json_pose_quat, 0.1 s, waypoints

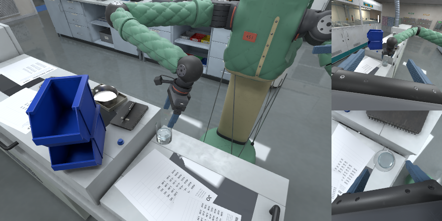R 725 -178 137, 22 -26 -94, -76 -64 1, 94. L 588 219 419, 38 -92 -11, -92 -37 -13, 110. Camera 1183 103 648, -62 -40 -67, -52 85 -2
{"right": {"position": [0.725, -0.178, 0.137], "rotation": [0.075, 0.893, -0.415, 0.156], "gripper": 0.094}, "left": {"position": [0.588, 0.219, 0.419], "rotation": [0.333, 0.591, -0.452, 0.578], "gripper": 0.110}}

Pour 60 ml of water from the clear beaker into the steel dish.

{"right": {"position": [0.727, -0.179, 0.132], "rotation": [0.074, 0.894, -0.414, 0.157]}, "left": {"position": [0.588, 0.220, 0.419], "rotation": [0.333, 0.591, -0.453, 0.579]}}
